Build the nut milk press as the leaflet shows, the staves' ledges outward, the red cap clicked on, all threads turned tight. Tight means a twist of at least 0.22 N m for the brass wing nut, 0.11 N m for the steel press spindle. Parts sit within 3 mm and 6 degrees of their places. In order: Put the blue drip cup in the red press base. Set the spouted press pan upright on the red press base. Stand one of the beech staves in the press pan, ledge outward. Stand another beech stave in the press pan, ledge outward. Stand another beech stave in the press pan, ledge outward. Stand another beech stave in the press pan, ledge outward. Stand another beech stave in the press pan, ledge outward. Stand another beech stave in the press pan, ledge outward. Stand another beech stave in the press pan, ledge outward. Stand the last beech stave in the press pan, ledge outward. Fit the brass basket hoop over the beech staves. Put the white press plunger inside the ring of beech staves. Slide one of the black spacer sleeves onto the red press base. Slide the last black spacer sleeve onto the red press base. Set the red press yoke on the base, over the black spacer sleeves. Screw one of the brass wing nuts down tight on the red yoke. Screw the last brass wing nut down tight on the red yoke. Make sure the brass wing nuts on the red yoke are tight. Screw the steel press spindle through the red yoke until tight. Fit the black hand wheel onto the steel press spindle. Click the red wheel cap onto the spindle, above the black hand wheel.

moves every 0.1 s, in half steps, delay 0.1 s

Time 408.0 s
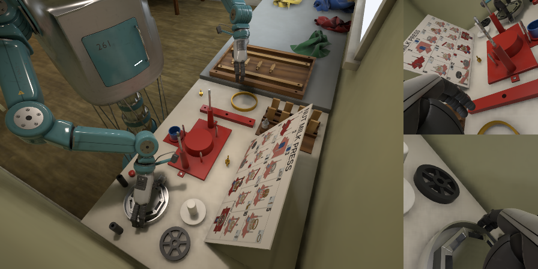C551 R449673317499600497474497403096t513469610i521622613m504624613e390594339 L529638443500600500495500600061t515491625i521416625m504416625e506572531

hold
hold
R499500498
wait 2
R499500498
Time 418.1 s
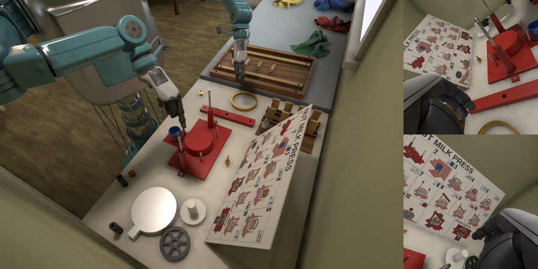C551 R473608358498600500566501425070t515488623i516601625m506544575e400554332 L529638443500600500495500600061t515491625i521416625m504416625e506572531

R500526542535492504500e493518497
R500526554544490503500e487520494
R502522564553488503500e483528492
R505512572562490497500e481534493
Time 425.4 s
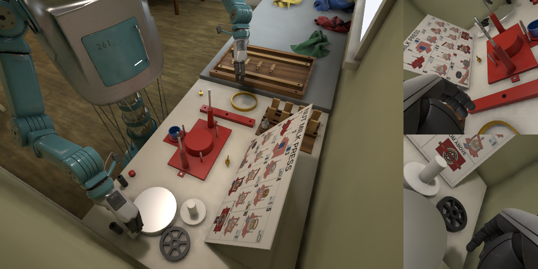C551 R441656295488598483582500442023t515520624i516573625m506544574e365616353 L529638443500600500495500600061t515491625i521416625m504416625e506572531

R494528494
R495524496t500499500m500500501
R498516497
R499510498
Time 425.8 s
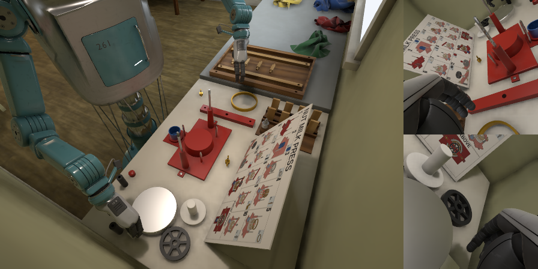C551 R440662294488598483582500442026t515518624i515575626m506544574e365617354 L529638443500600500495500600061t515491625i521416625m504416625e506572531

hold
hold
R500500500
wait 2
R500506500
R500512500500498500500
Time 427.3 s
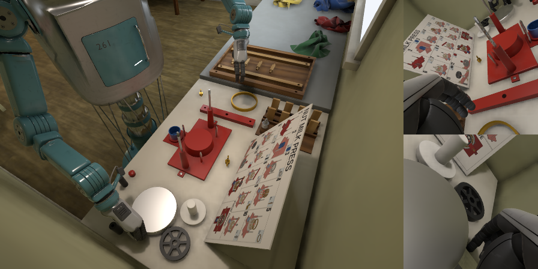C551 R440671294488598483583500444026t515518624i515575626m506544575e366618355 L530638443500600500495500600061t515491625i521416625m504416625e506572531

R500500500t500502500i500496500
Rt500508500i500491500
Rt500512500i500487500
Rt500511500i501487500
Rt500510500i501493499
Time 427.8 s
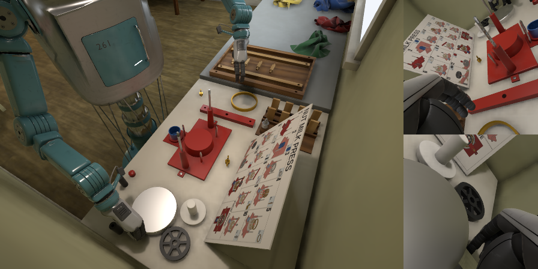C551 R440671294488598483583500444016t515525624i515567626m506544575e366618356 L529638443500600500495500600061t515491625i521416625m504416625e506572531

Rt500501500
Rt501508497i502489496m500500498
Rt502514495i503482494m500500497
Rt502517494i503481493m500500497
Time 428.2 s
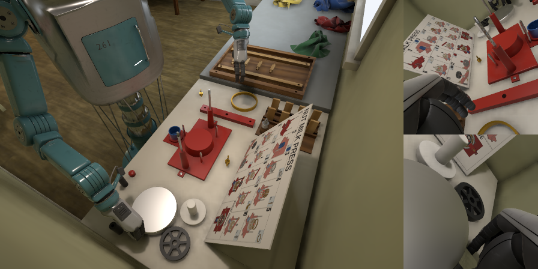C551 R440671294488598483583500444011t515527625i516563626m506544574e366618356 L530638443500600500495500600061t515491625i521416625m504416625e506572531

Rt501518495m500500497
Rm500500497
Rm500500497
Rm500500497
hold
R500498500m500500497
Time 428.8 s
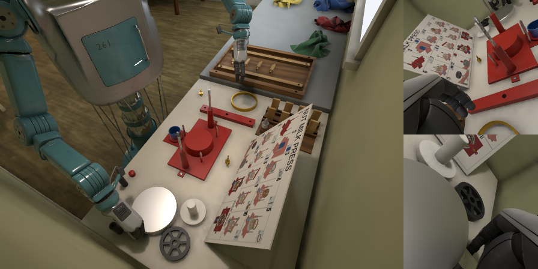C551 R440671294488598483583500444010t516528624i516562625m506544568e366618356 L529638443500600500495500600061t515491625i521416625m504416625e506572531

R500496500
R500492500m500500497
R501490502
R501486502m500501497
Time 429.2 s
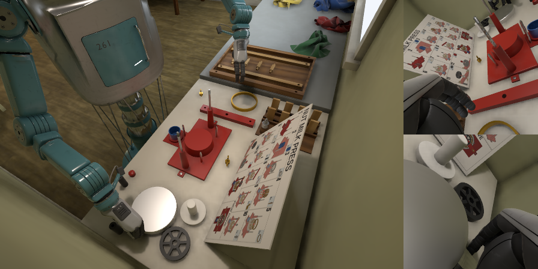C551 R440670294488598483583500444010t515528624i516562625m507544565e366618355 L530638443500600500495500600061t515491625i521416625m504416625e506572531

R502482503
R502478503
R502476503502500499500
R502474503
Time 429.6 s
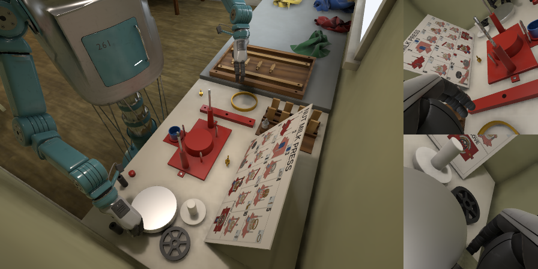C551 R440666295488598483583500444011t515528624i516562625m507545563e365617355 L530638443500600500495500600061t515491625i521416625m504416625e506572531

R503472505502500499500
R504472507502500499500
R506474506
R506474506502500499500
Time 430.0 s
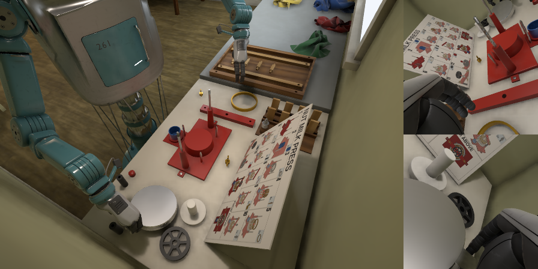C551 R441661296489598484583500444011t515528624i516562625m507545563e364617354 L529638443500600500495500600061t515491625i521416625m504416625e506572531

R505474509
R504476507502500499500
R506478506
R504482502502500499500
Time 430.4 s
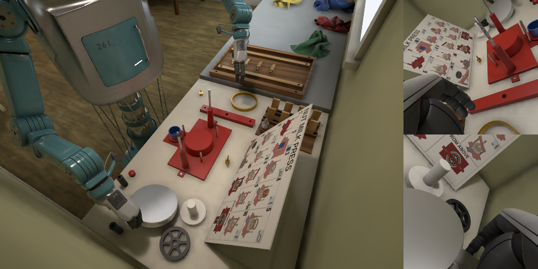C551 R442656297489598485583500444011t515528624i516562625m507545563e365616354 L529638443500600500495500600061t515491625i521416625m504416625e506572531

R502488503t502518494
R501494502
hold
hold
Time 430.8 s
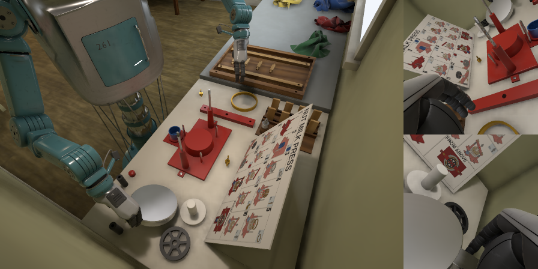C551 R442654298490598485583500444011t515528624i516562625m507545563e365616353 L529638443500600500495500600061t515491625i521416625m504416625e506572531

R501496502
R502492503
R504484507502500499500
R505478509
R506474510502500499500
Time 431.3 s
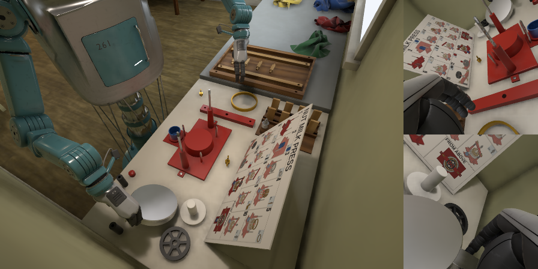C551 R443652298490598486583501444011t515528624i516562625m507545563e365616353 L529638443500600500495500600061t515491625i521416625m504416625e506572531

R506472510502500499500
R510470513503500498500
R510470513
R510470513502500499500
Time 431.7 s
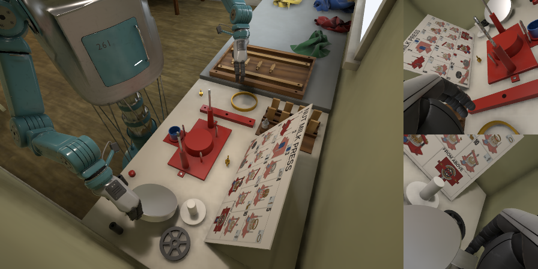C551 R444647301491599487583500444011t516528624i516562625m507545563e366615352 L529638443500600500495500600061t515491625i521416625m504416625e506572531

R509470515502500499500
R510472517503500498500
R512474516503500498500
R512474516
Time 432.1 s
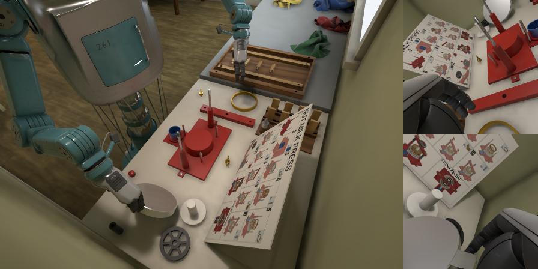C551 R446641304492599489583501444011t516528624i516562625m507545563e368615352 L530638443500600500495500600061t515491625i521416625m504416625e506572531

R512476516502500499500
R510482517503500498500
R509486515
R506490510502500499500
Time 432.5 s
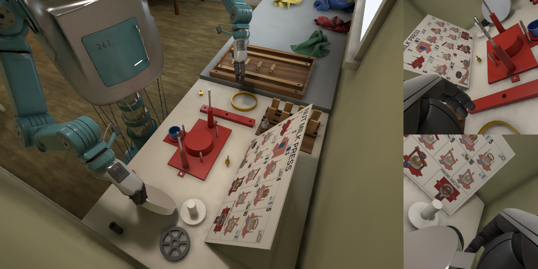C551 R449637307493599490583500444011t516528624i516562625m507545563e370614351 L530638443500600500495500600061t515491625i521416625m504416625e506572531

R506492506
hold
hold
hold
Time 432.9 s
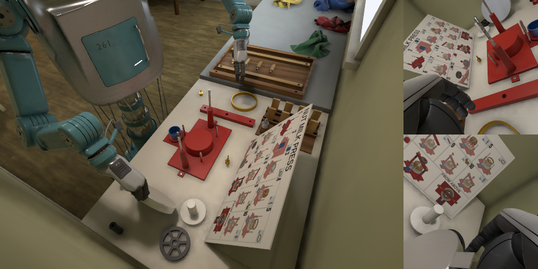C551 R450635309493599491583500444011t516528624i516562625m507545563e371614352 L530638443500600500495500600061t515491625i521416625m504416625e506572531

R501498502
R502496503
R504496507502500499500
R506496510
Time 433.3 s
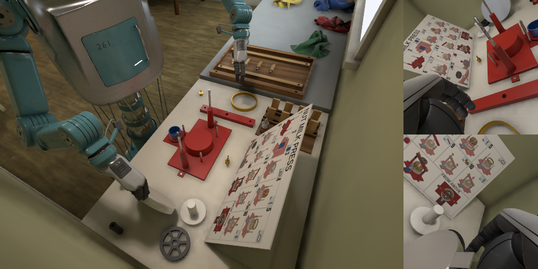C551 R450635309493599491583500444011t516528624i516562625m507545563e372614352 L529638443500600500495500600061t515491625i521416625m504416625e506572531

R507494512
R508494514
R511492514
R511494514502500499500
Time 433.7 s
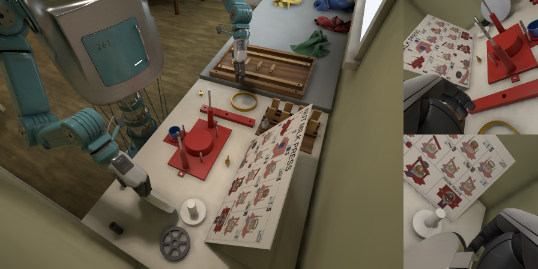C551 R452634311494599492583500444011t516528624i516562625m507545563e373615352 L530638443500600500495500600061t515491625i521416625m504416625e506572531

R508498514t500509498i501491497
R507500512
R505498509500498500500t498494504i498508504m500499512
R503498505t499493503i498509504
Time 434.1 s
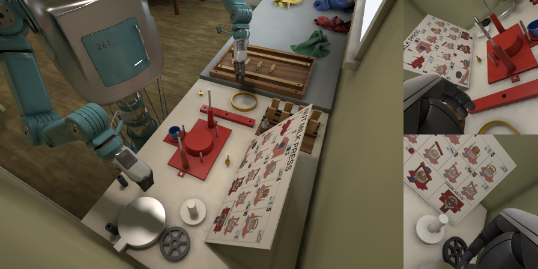C551 R454633314494600492583500444000t516539621i517550622m507545563e375615353 L529638443500600500495500600061t515491625i521416625m504416625e506572531

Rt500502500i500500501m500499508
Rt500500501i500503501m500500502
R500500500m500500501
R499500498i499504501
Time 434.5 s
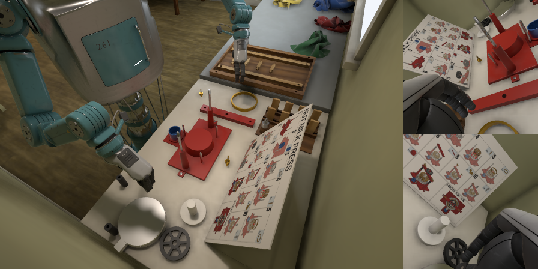C551 R454633315495600492583500445000t515537623i516555625m507543573e375615353 L529638443500600500495500600061t515491625i521416625m504416625e506572531

R496506490498500501500
R495514480497498502500
R491528466497496502500
R487536452495496503500
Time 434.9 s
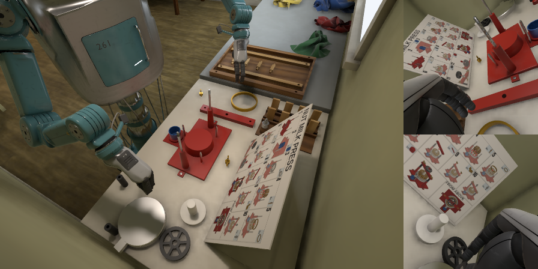C551 R454634313494599491584500445001t515535625i516558626m507544574e374615353 L529638443500600500495500600061t515491625i521416625m504416625e506572531

R483542445493496504500
R483544442491496505500
R483544442491496505500
R483544442492494502500
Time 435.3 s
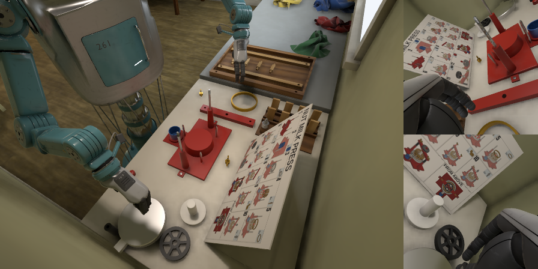C551 R450643302491599486585501448001t515535625i516558626m507544574e371613351 L529638443500600500495500600061t515491625i521416625m504416625e506572531

R482544440492494502500
R482544440490496504500
R484544444490496504500
R485546448493494504500
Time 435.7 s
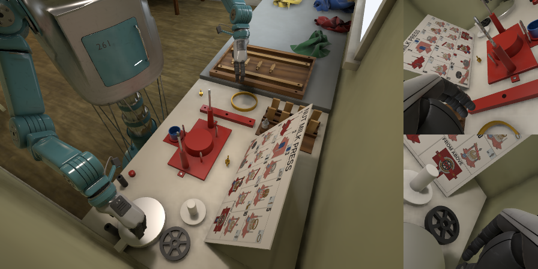C551 R447652289489597480587500451001t515535625i516558626m507544574e371611348 L529638443500600500495500600061t515491625i521416625m504416625e506572531

R487544459495496503500
R491542470496498500500
R496540486
R500538496498500501500
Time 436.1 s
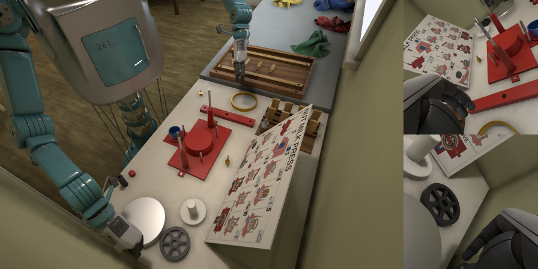C551 R444662280487596476589500454001t515535625i516558626m507544574e373610347 L529638443500600500495500600061t515491625i521416625m504416625e506572531

R500534500
R501528502
R500520504
R500514507
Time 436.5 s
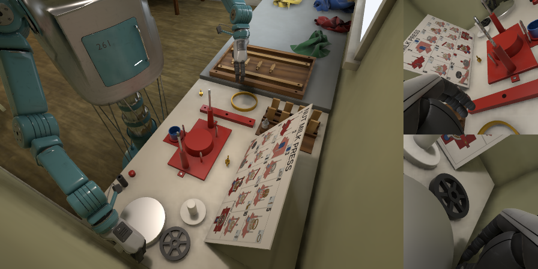C551 R444669279487596476589500454001t515535625i516558626m507544574e375610348 L530638443500600500495500600061t515491625i521416625m504416625e506572531

R502508511
R505502516
R506500517502500499500
R505502520
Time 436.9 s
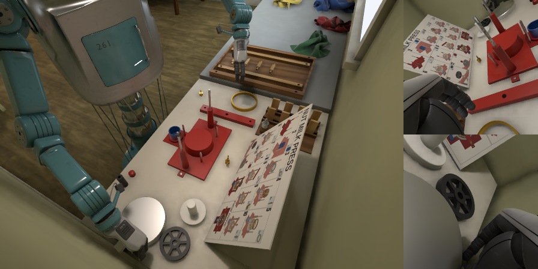C551 R444671281487596475589500454001t514535625i516558626m507544574e375611349 L529638443500600500495500600061t515491625i521416625m504416625e506572531

R506500522502500499500t502500500
R508500521
R507502519502500499500
R507502519
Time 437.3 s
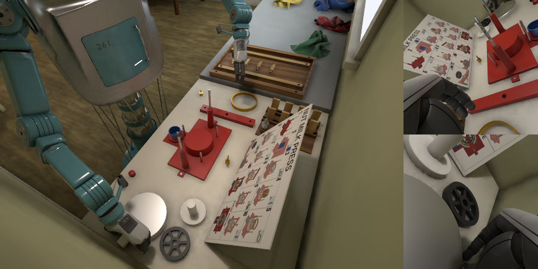C551 R446671285488596476589500454000t514536624i516558626m507544574e374613351 L529638443500600500495500600061t515491625i521416625m504416625e506572531

R508500521502500499500t503499500
R508500521
R508500521502500499500t503498500
R507500519
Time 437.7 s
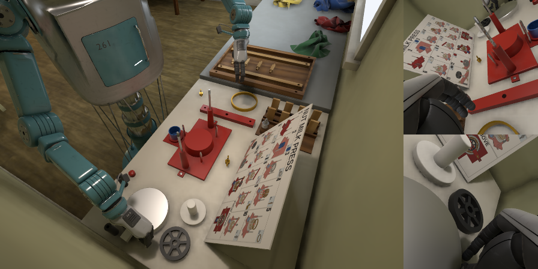C551 R447671289488597477589500454000t515536624i516558626m507544574e374615352 L529638443500600500495500600061t515491625i521416625m504416625e506572531

R505498516
R504492510
R501482502t502499500
R498474497
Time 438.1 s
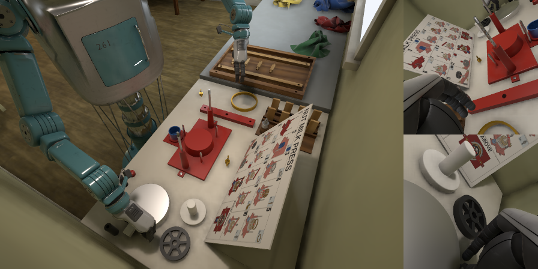C551 R448670293489597478589500454001t516535624i516558626m507544574e373616354 L529638443500600500495500600061t515491625i521416625m504416625e506572531

R498466497
R498466497t499497500i500504500
R499472498t498491501i499509500
R499482498t498486500i499514500
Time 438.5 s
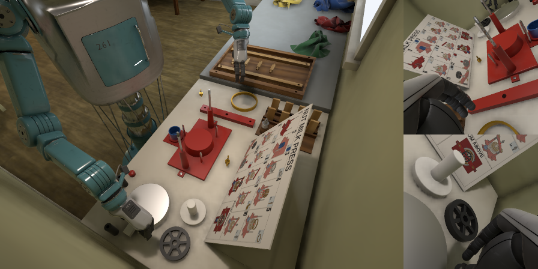C551 R448664292489597478589500454003t517534624i516559626m507544574e372615352 L529638443500600500495500600061t515491625i521416625m504416625e506572531

R500492500t499488500i500512500
R500496500i500508500
hold
hold
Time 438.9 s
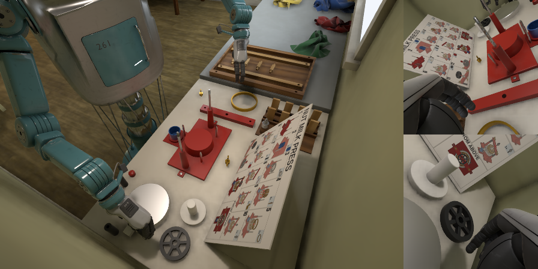C551 R448662292489597478589500454023t515521624i515573626m507544574e371614352 L529638443500600500495500600061t515491625i521416625m504416625e506572531

R494502501
R488502503
R478504506
R470504512
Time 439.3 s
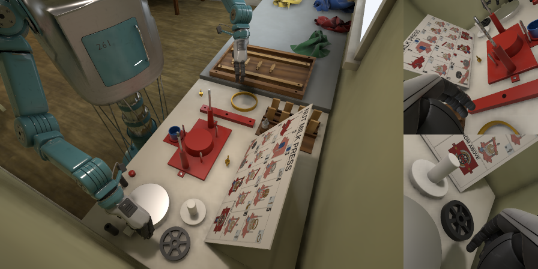C551 R447662292489597478589500454024t515520624i515574626m507544574e370615352 L530638443500600500495500600061t515491625i521416625m504416625e506572531

R463506513502502499500
R461506512
R466510509
R475516508
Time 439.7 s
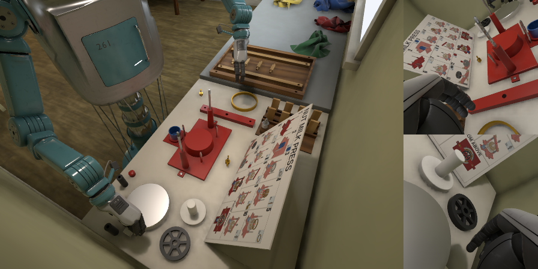C551 R439663295489597479588500453024t515519624i515574626m507544574e362617354 L529638443500600500495500600061t515491625i521416625m504416625e506572531

R485522507
R492526502
R497526499
R500522500
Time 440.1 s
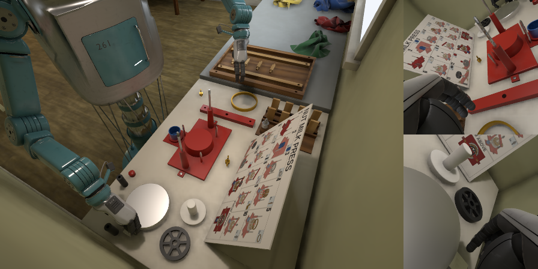C551 R436667296489597479588500453024t515519624i515574626m507544574e359618356 L529638443500600500495500600061t515491625i521416625m504416625e506572531

R500516500
R500510500
hold
hold
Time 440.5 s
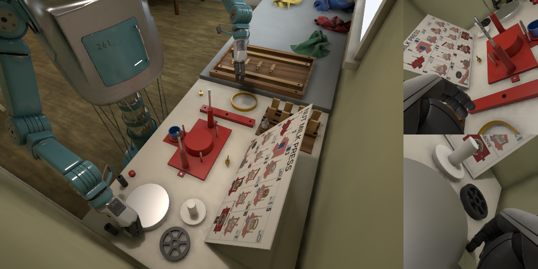C551 R436671296489597479588500453024t515519624i515574626m507544574e360618356 L529638443500600500495500600061t515491625i521416625m504416625e506572531

Rt500504500i500496500
Rt500509500i500491500
Rt500512500i500487500
Rt500511500i501488500
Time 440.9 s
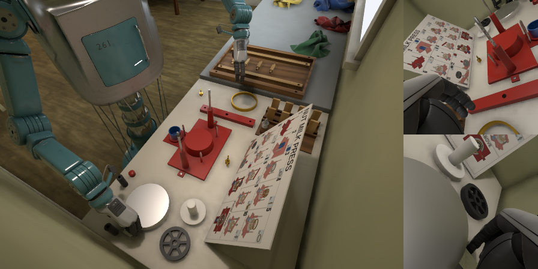C551 R436671296489597479588500453016t515525624i515569626m507544574e360618356 L529638443500600500495500600061t515491625i521416625m504416625e506572531

Rt500503500i500493500
Rt501503499i501494498
Rt501510496i502488495m500500497
Rt502518494i503482493
Rt502519494m500500497
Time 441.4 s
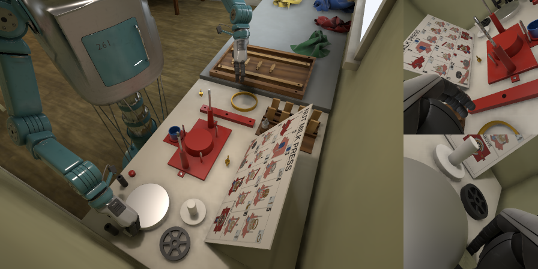C551 R436671296489597479588500453011t515527625i515563626m507544574e360618356 L530638443500600500495500600061t515491625i521416625m504416625e506572531

Ri503482494m500500497
Rm500500497
Rm500500497
Rm500500497
hold
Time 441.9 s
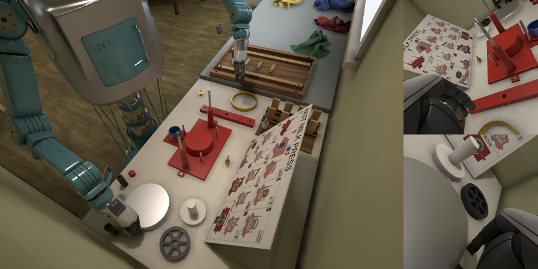C551 R435671296489597479588500453010t516528624i516562625m507544568e360618356 L529638443500600500495500600061t515491625i521416625m504416625e506572531

R501502502m500500497
hold
R500502500m500500497
hold
R500502500
Rm500501499
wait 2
R500504500
R500506500
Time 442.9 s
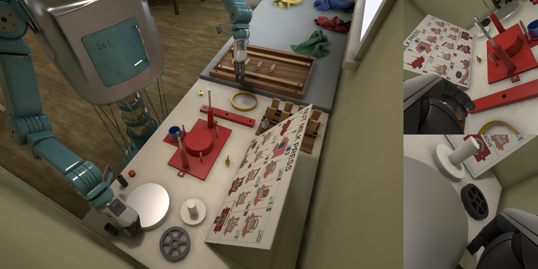C551 R436671296489597479588500453010t515528624i516562625m507545563e360618356 L529638443500600500495500600061t515491625i521416625m504416625e506572531

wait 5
R497508499
R497510499
hold
hold
hold
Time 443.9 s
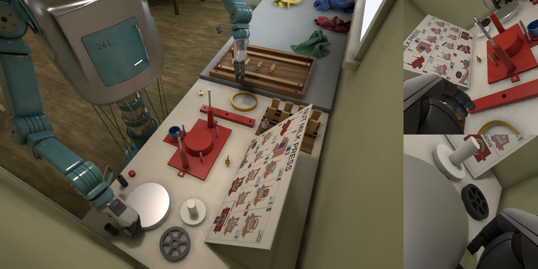C551 R436671296489597479588499453010t515528624i516562625m507545563e360618357 L529638443500600500495500600061t515491625i521416625m504416625e506572531

hold
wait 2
R499506498
R499502498
R497500499
